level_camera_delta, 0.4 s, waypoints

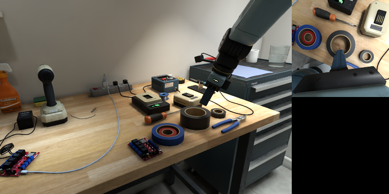R 211 281 683, -30 93 19, 45 -4 89, 0. Camera 381, -1 36 93, 100 2 0

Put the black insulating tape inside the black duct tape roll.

R606519559510527524500
